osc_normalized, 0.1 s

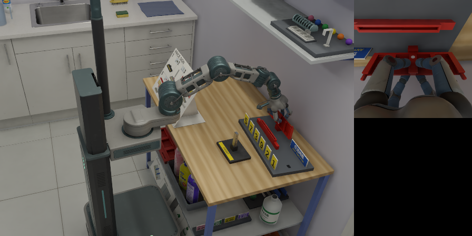R 815 -148 927, 40 -5 -91, 73 61 29, 23, tips 0 -21 158, 22 0 157, 0 21 157, -22 0 157. Base. Camera -338 -1370 2093, 32 73 -61, 93 -38 4

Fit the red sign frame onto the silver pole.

[-0.002, 0.000, 0.004, 0.000, 0.000, 0.000, 0.91, 0.000, 0.000, 0.000, 0.000, 0.000, 0.000, 0.000, 0.007, 0.004, 0.000, 0.000, 0.000, 0.000, 0.000, 0.000]
